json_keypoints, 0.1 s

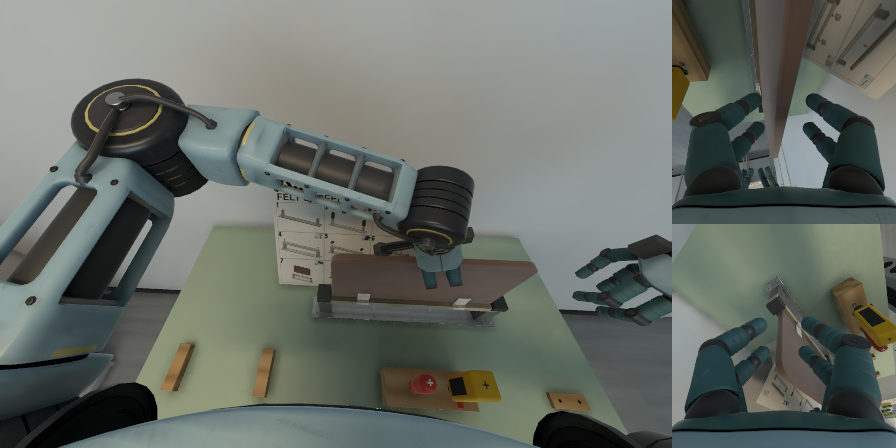R 302 -430 310, 10 14 -98, -82 57 0, 35, tips 18 -25 131, 19 26 132, -19 25 131, -19 -25 131. L 353 -175 306, 26 -36 -89, 97 10 24, 45, tips 18 30 131, 19 -31 131, -19 -31 131, -19 31 131. Base. Camera 128 1 678, 63 4 -78, 5 -100 0
{"right": {"points": [289.8, -447.5, 428.3, 324.3, -445.9, 310.2, 279.7, -414.7, 310.1], "thumb": [18.1, -25.0, 130.9], "index": [18.6, 25.7, 131.5], "middle": [-18.6, 25.1, 130.8], "ring": [-18.6, -25.0, 130.9]}, "left": {"points": [322.1, -131.1, 413.7, 384.6, -171.3, 314.1, 322.1, -178.0, 298.6], "thumb": [18.4, 30.2, 130.9], "index": [18.6, -30.7, 130.7], "middle": [-18.6, -30.8, 130.9], "ring": [-18.6, 30.6, 131.0]}, "base": [0.0, 0.0, 0.000]}

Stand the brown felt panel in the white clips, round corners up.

{"right": {"points": [289.7, -447.4, 428.4, 324.2, -446.0, 310.3, 279.5, -414.8, 310.1], "thumb": [18.1, -24.9, 130.9], "index": [18.6, 25.7, 131.6], "middle": [-18.6, 25.4, 130.9], "ring": [-18.6, -25.3, 130.9]}, "left": {"points": [320.5, -101.8, 453.4, 381.9, -141.9, 353.1, 319.6, -148.6, 338.3], "thumb": [18.4, 30.1, 131.0], "index": [18.6, -30.4, 130.7], "middle": [-18.6, -31.0, 130.8], "ring": [-18.6, 30.1, 131.4]}, "base": [0.0, -0.2, 0.000]}
